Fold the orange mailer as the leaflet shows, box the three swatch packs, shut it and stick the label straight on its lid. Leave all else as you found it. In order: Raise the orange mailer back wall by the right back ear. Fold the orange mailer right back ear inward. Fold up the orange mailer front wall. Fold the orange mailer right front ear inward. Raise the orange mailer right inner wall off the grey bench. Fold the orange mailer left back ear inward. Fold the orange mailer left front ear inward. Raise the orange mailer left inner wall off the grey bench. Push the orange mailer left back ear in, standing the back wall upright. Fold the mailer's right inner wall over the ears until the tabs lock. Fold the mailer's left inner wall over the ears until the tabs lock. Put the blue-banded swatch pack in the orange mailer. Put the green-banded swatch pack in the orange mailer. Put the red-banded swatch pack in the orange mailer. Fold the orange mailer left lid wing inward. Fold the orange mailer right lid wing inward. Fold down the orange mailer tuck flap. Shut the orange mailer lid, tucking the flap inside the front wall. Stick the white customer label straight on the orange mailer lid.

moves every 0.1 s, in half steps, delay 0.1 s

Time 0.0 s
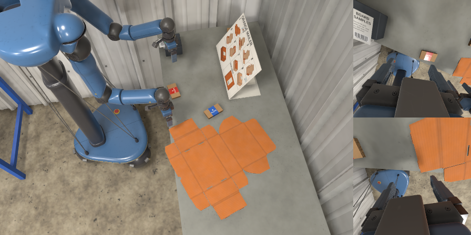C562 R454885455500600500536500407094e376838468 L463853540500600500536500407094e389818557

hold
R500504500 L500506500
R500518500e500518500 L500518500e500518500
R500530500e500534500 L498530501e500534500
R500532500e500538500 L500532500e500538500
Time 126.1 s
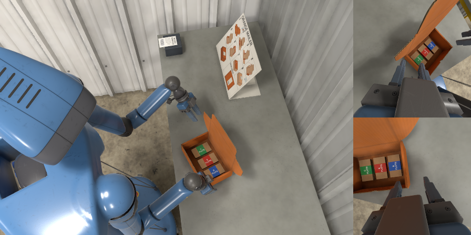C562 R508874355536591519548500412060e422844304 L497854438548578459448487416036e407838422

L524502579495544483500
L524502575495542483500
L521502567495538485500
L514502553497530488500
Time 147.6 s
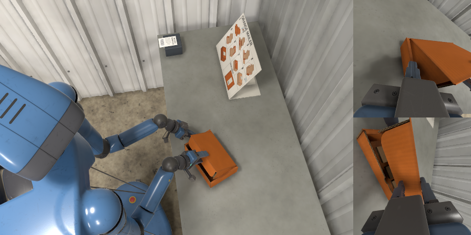C562 R502868389567564538555423532044e421845299 L493884424574566491518468407000e378844396

R497530497511500480500
R497528497512500482500
R497526497510500483500
R497522497507500486500
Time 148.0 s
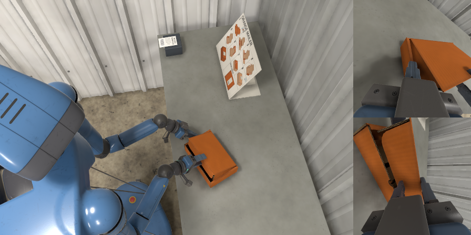C562 R500874388576548544542412524044e418844292 L493884424574566491518468407000e378844396

R497514499
R501506502501500497500
hold
hold
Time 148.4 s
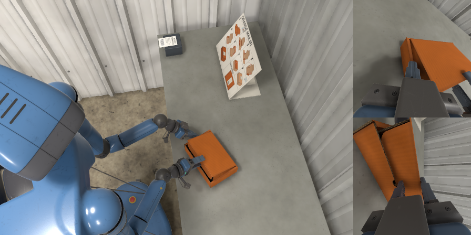C562 R499877387579542545536409521044e417844290 L493884424574566491518468407000e378844396

R503504501495500509500
R501504497490500517503
R501506497487500525500
R500508496482500530506
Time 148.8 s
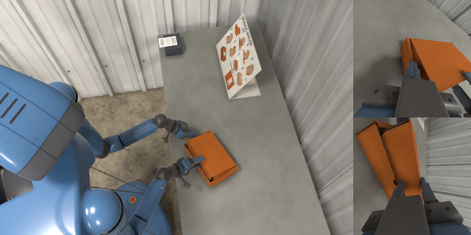C562 R499877387576548544541412524044e417844291 L493884424574566491518468407000e378844396

R497512497481500530500
R492514497483500531505
R489522496483500531500
R491530495483500527500
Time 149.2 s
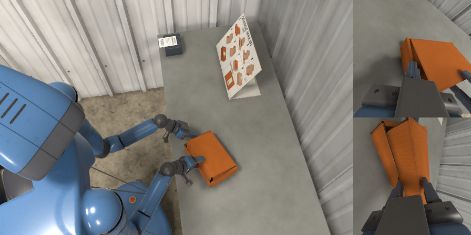C562 R497879386563569536559427534053e420845296 L493884424574566491518468407000e378844396

R494534496490500517500
R497534497
R499532498
R500526500
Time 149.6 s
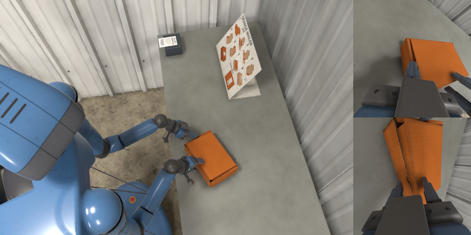C562 R495885385554579531568438539053e422845299 L493884424574566491517467407000e378844396

R503520501
R503518501
hold
hold
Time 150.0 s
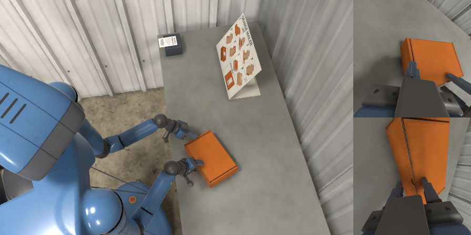C562 R495890384554578531568438539053e421845299 L493884424574566491518468407000e378844396

hold
R503482501 L493496505
R503460501 L485478511503500503510
R501440502 L485464515516508497506
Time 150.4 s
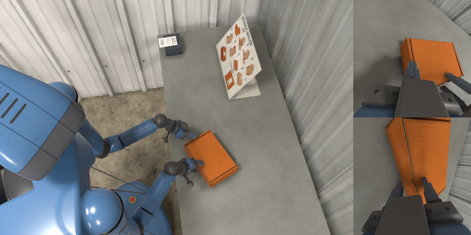C562 R495889384554579531568438539052e421845299 L493884424574567491518468407000e377845396

R498430501 L484464514531516495508
R498440501 L490474511541520493500
R500460500 L498486510544522491500
R502482499 L501494508544522491500
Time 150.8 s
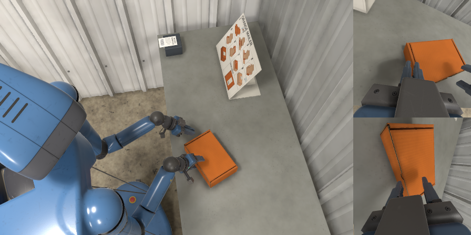C562 R495875385553579531568438539052e422845300 L490877427575566497507487401010e374845394

L503496507542522492506
R500500500 L503498507542522492500
L502500505544522491503
L502500504544522491500
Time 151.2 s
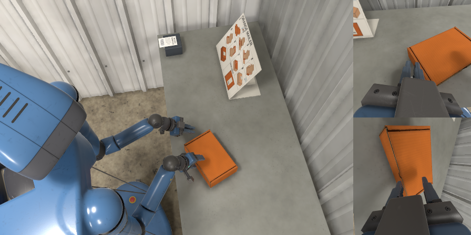C562 R496873385553579531568438539052e423844300 L491876429579561505490520403012e371845393

L502498505544522491503
L504500505544522491500
L504502505542524492504
L502502505542524492500
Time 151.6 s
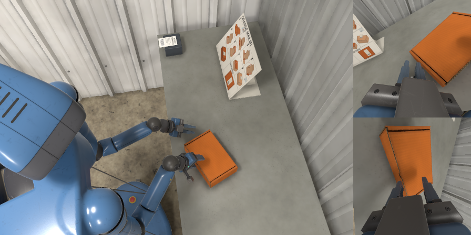C562 R495873384553579531568438539052e423844300 L491876430584553510477552418018e369844392

L503500507544522491503
L504500505544522491500
L504500505544522491503
L502500505544522491500
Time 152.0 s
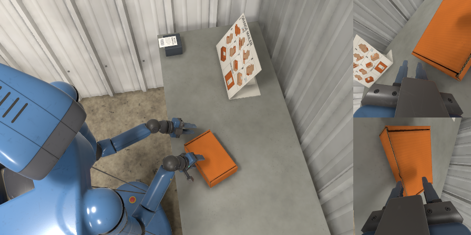C562 R495873384553579531568438539052e422844300 L492876431589544511468577445025e368844391

L503500507544522491503
L505500507542522492500
L504500505541522493500
L502500504533516494500
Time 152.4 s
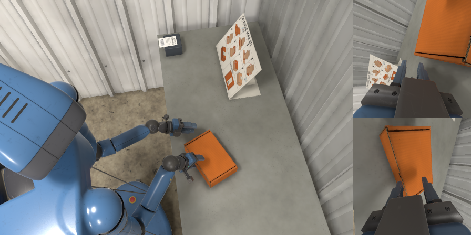C562 R495873384553579531568438539052e422844300 L493876433593535508467592478031e368844391

L501498502522512495500
L500500500510506498500
L500500500
hold
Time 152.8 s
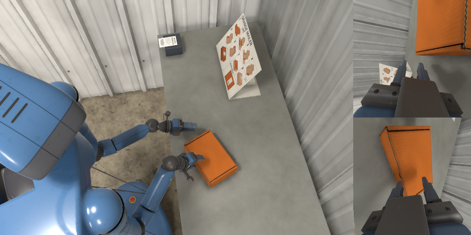C562 R495873384553579531568438539052e422844300 L493876433595531505469595497031e369844391

hold
B500501500
B500505500
B501511501
B502518502
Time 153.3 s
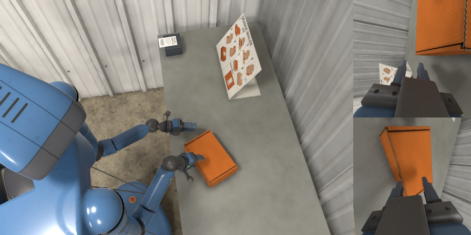C562 R495873385553579531568438539052e422844301 L493876434595531506469595498031e369844392

B503524502
B504530502
B505535503
B506539503
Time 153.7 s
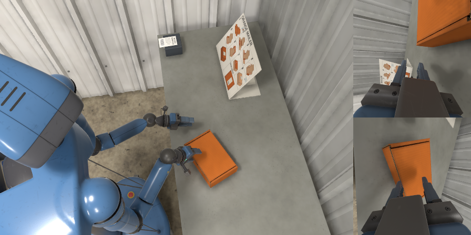C562 R492873393553579531568438540052e419844311 L490876442595531506469595497031e365844402

B506543503
B507548504
B507552505
B507556505
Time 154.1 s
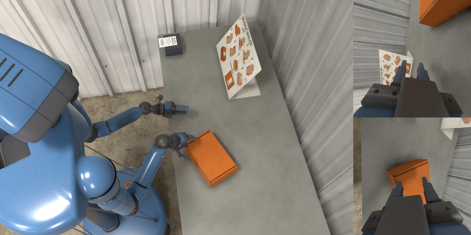C562 R485873415553579532568438540052e414844330 L482876463595531507469595497031e358844420

B508559504
B508561505
B508562505
B509564505
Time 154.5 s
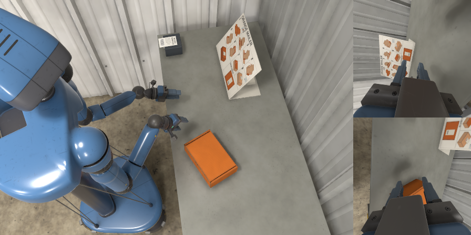C562 R476873441552579532567438541052e405844355 L472876490595531508469595496031e349844444

B509565505
B509566506
B509565506
B509565505
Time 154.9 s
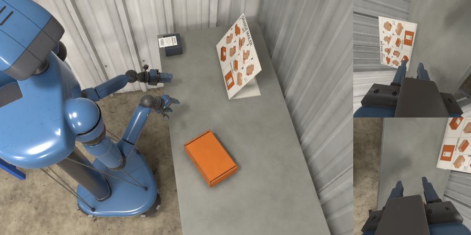C562 R465873470552579533566438543052e396844383 L461876519595531510469595496031e338844471

B508563505
B508561505
B508559505
B507556504
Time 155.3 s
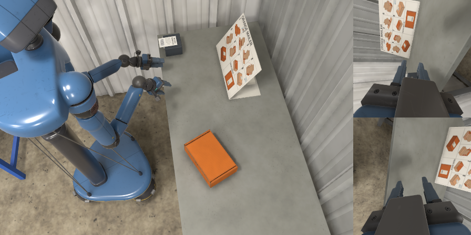C562 R454873499551579534566438544052e386844410 L449876547594531512470595495031e327844498

B507552504
B507549504
B506545504
B505540504
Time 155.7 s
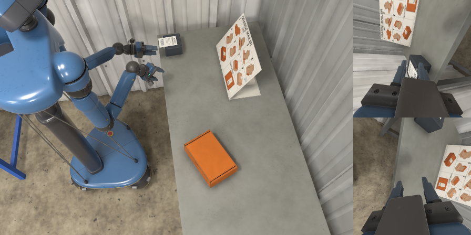C562 R445873520551579535565438544052e378844433 L439876568594531513470595495031e317844520

B505534503
B504529502
B503524502
B503518502
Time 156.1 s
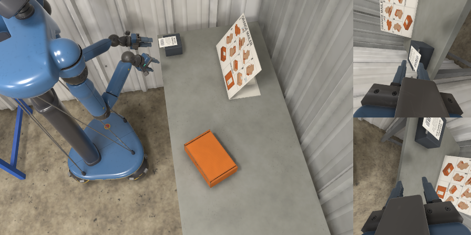C562 R437873539551579535565438545052e372844448 L431876587594531514470595495031e311844534

B502512501
B501507500
hold
hold
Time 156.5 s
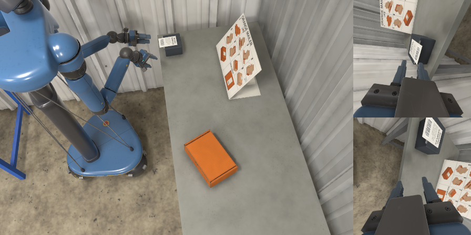C562 R435873544551579535564438545052e370844454 L428876593594531514470595494031e308844540

hold
hold
hold
hold
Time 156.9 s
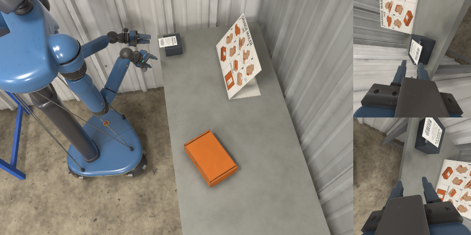C562 R435873544550579535564438545052e370844454 L429876592594531514470595495031e308844540

L513514501
L529530500500502500500
L538538501
L539538500502502499497
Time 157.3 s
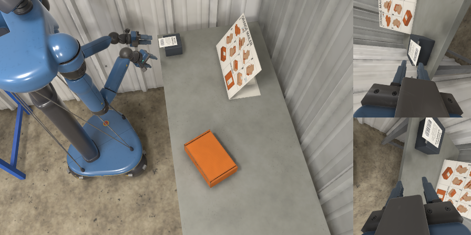C562 R435873544550579535564438545052e370844454 L430878593594531514470595495031e311845542

L536528502
L530514504
L525504502501502502497
L522500501
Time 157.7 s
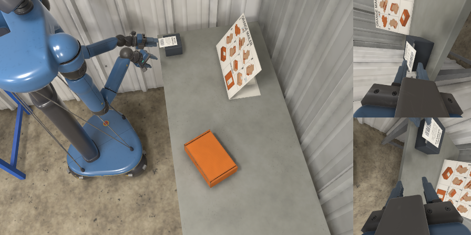C562 R435873544550579535564438545052e370844454 L440886593595530513470595496028e318844546

L521498504
L519498505
L512500501
hold
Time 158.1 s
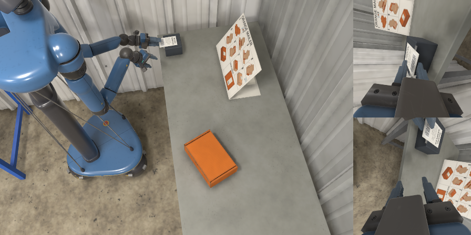C562 R435873544550579535564438545052e370844454 L444885594594531512469595497027e323844549

hold
L499498498500500500473
hold
L500500500
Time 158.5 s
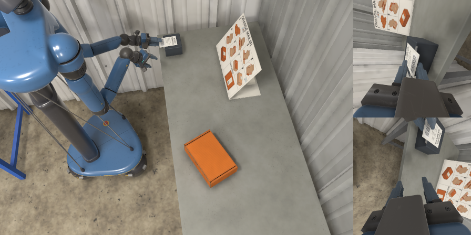C562 R435873544550579535564438545052e370844454 L445885594594531512469595496027e323844549

hold
hold
hold
hold
hold
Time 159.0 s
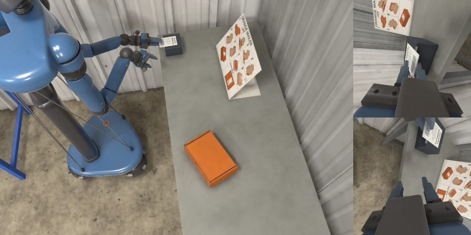C562 R435873544550579535564438545052e370844454 L445886594594531512469595496013e323844549

hold
hold
hold
hold
R518498501505502507496 L491490500
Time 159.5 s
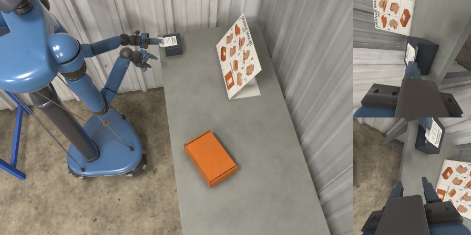C562 R435873544550579535564438545052e370844454 L445885594594530512470595496000e323844549

R539498505510506513489 L481478497
R560496508513510520500 L475470498
R576496508518512527481 L478462499
R587496510520514531500 L479454498
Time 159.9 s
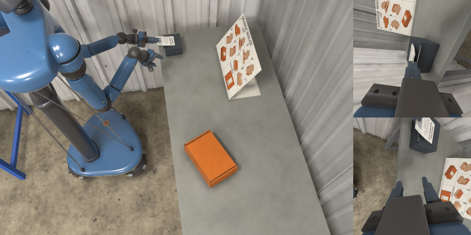C562 R445873546543581540574443537050e373844458 L441880593594531512469595496000e319844547

R592496510521514532483 L480448494500498500500
R592496510523514532500 L489444485500492500500
R589496509522514530492 L502446475500488500500
R570494506518510525500 L516462471499484498500
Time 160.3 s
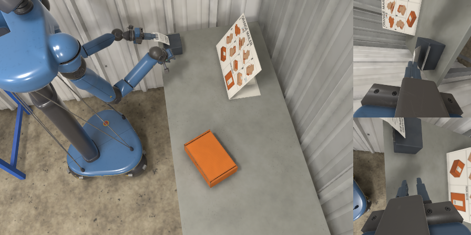C562 R465872548527582550589459520019e387841467 L438869591594531516469595495000e313845543

R551494506513508519500 L526484469499482498500
R542498506510506513500 L530492469500482500500
R542498506510506513492 L529492472500482500500
R544498505509508516500 L531494471500482500500
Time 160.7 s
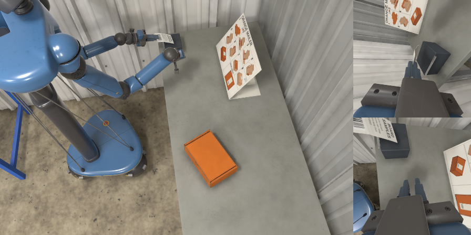C562 R477872549519580556595470511011e399836472 L443865584591531528470595491000e314845543

R545498504510508517500 L534496468500480500500
R548498505512508517500 L534496468499478498500
R550498504512508517497 L535494465499478498500
R560498506513508520500 L546494456498472501500
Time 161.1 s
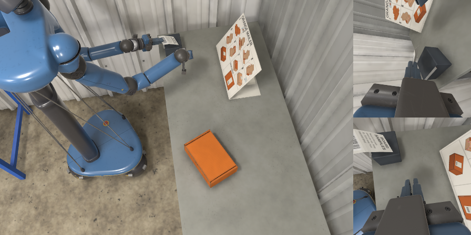C562 R487871551512577562598483503003e410831474 L451864577586531542472595487000e320844544

R571496508517510523495 L559492446498464501500
R562496506515510520500 L562490442500464500500
R540498502508508514500 L558492444500466500500
R518498501503504507500 L542492457500474500500
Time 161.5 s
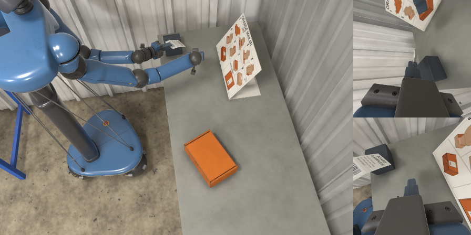C562 R501871552505572570600498495000e425819477 L463863565572531562476595480000e339841540

L523492472500484500500
L508496488500492500500
hold
hold
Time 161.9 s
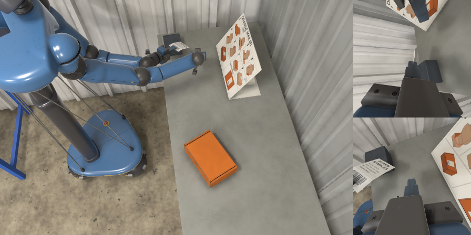C562 R502870552504571570600500494000e428816478 L468861560565530569479595478000e352835535

hold
hold
hold
R500500500
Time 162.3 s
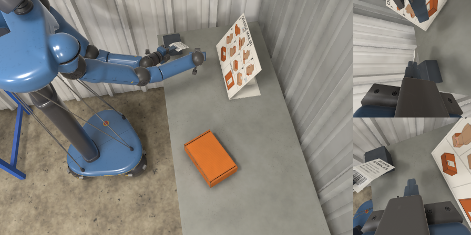C562 R502871552504571570600500494000e428816478 L468862560565531569479595478000e352835535

hold
hold
R502500499
hold
hold
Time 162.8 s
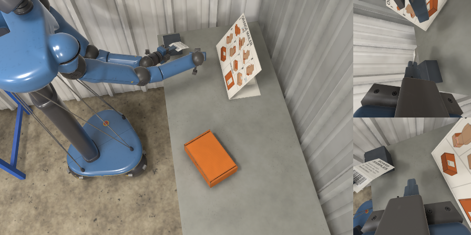C562 R502871552504571570600500494000e428816478 L468862560565531569479595478000e352835535

B500499500
B499495498
B498490496
B497484495
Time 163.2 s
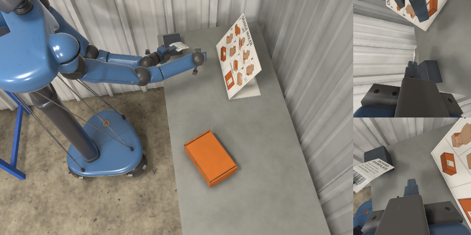C562 R503871552504571570600500494000e428816477 L469862560565531569479595478000e352835534

B496479493
B495474491
B494470489
B493466488
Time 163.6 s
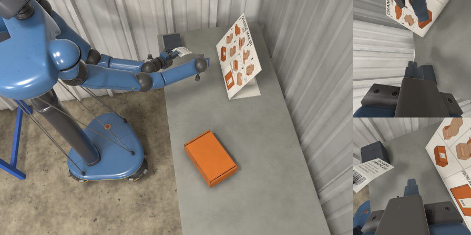C562 R507871539506571570600500492000e431816466 L473862548567531568478595478000e356835525

B492462487
B491458486
R499498498 B490454484
B490451483
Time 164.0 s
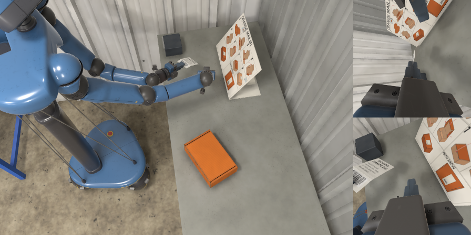C562 R513871519508571570599500488000e436816446 L480862529569531565478595479000e363835508

B490449482
B489448481
B489447481
B489446481
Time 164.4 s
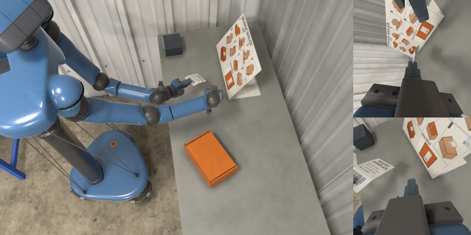C562 R523871483512571569598500482000e441816418 L490862495573531561476595480000e372835484

B488445481
B488445481
B489446481
B489448482
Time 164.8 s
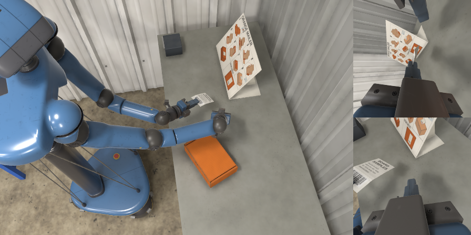C562 R530871448516571568597500477000e444816388 L498862462576531557475595482000e379835457

B489450482
B490452483
B491455484
B492458486
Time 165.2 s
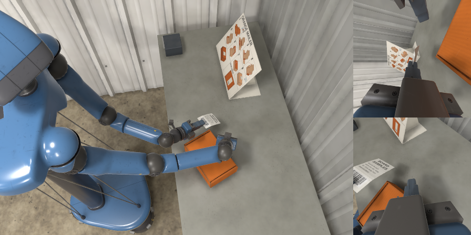C562 R535871418520571568596500472000e446816359 L503862433579531553474595483000e385835432

B492462487
B493466488
B494470489
B495475491
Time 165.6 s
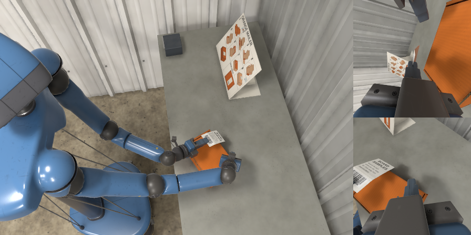C562 R537871392523571567595500468000e446816338 L507862408581531550474595484000e388835413

B496480493
B497485495
B498490497
hold
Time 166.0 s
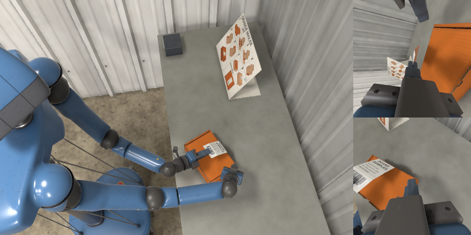C562 R538871376524571566594500465000e446816326 L508861393583531547473595485000e390835403

hold
hold
hold
hold
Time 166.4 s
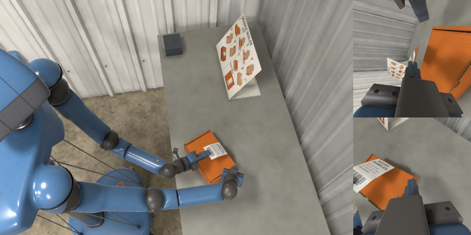C562 R538871374525571566594500465000e446816325 L508862392583531547473595485000e390835402

hold
hold
hold
hold
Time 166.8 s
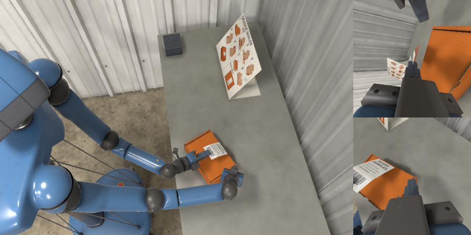C562 R539871374525571566594500465000e446816325 L508862391583531547473595485000e390835402

L497512499
L498526495
L499532492
R498500501 L499532492
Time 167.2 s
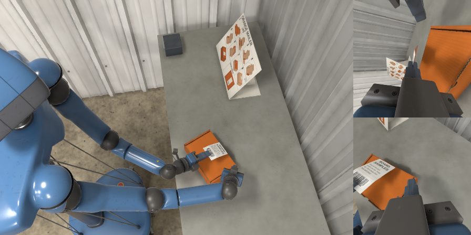C562 R538871374525571566594500465000e446816325 L508864391583531547473595485000e390835401

R490504517 L494532492500498500500
R479508538 L492532492
R466512561 L490530493
R457518576500498500500 L486528493
